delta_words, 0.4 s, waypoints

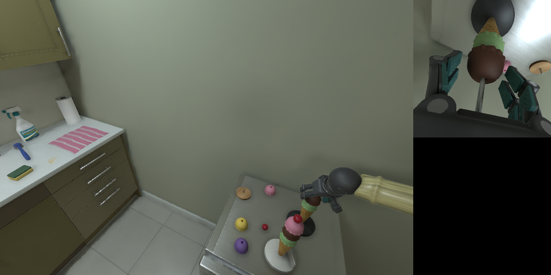R 464 640 504, 10 88 46, -98 0 21, 78. Base. Camera 850, 0 56 83, 100 0 0

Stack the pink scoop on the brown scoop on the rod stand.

R right 4 up 15 away 20 B500500500
